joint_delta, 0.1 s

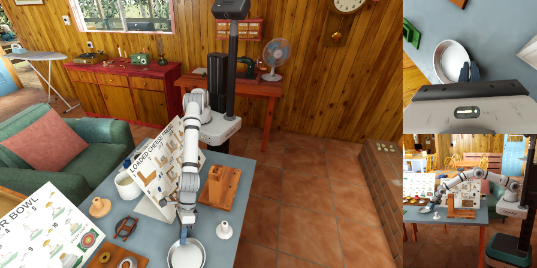R joints -37 63 56 -14 31 -99, 739 477 24, 48 20 -85, -45 -78 -44, 5. Torso joints 440. Base. Camera 980 810 789, -61 -54 -58, -64 77 -4

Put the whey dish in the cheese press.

R500503496503506498496 B500500500
